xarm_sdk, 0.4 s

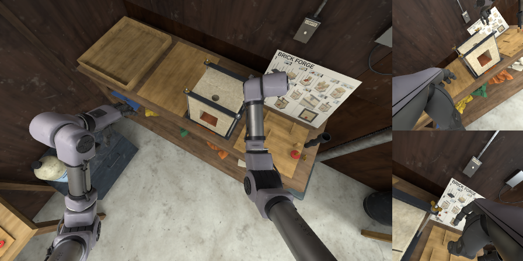R 636 -310 295, 2 0 -100, 72 -70 1, 22, tips 15 21 124, 23 71 125, 5 43 74, -11 40 66, -27 37 59. L 451 270 361, 0 0 -100, -86 50 0, 96, tips 15 25 117, 27 -118 116, 5 -119 117, -17 -119 114, -42 -113 95. Base. Head 0 68. Camera 216 0 934, 37 0 -93, 0 -100 0
right.set_servo_cartesian([636.3, -310.1, 295.1, 179.3, -1.0, 45.9])
right.set_gripper_position(193)
right.move_thumb(14.8, 20.5, 124.2)
right.move_index(22.7, 71.2, 125.3)
right.move_middle(5.0, 43.5, 74.1)
right.move_ring(-11.3, 40.0, 66.0)
right.move_little(-27.0, 37.4, 59.4)
left.set_servo_cartesian([450.8, 270.4, 361.2, -179.9, 0.2, -120.2])
left.set_gripper_position(850)
left.move_thumb(15.0, 25.4, 116.9)
left.move_index(27.4, -118.2, 116.3)
left.move_middle(5.0, -119.1, 117.0)
left.move_ring(-17.5, -119.5, 113.8)
left.move_little(-42.1, -112.8, 95.4)
base.move(0.0, 0.0, 0.0)
head.move(-0.1, 68.5)

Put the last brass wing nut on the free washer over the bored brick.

right.set_servo_cartesian([560.9, -358.9, 247.7, 179.0, -1.6, 39.4])
right.set_gripper_position(167)
right.move_thumb(14.8, 23.4, 124.2)
right.move_index(22.9, 71.7, 125.7)
right.move_middle(5.0, 43.5, 74.2)
right.move_ring(-11.4, 40.3, 66.3)
right.move_little(-27.1, 37.8, 59.1)
left.set_servo_cartesian([450.4, 270.3, 360.8, -180.0, 0.2, -120.1])
left.move_thumb(14.9, 25.0, 117.3)
left.move_index(27.6, -119.0, 115.5)
left.move_middle(5.0, -119.8, 117.7)
left.move_ring(-17.4, -119.5, 113.8)
left.move_little(-42.1, -114.4, 94.0)
base.move(0.2, 0.1, 0.0)
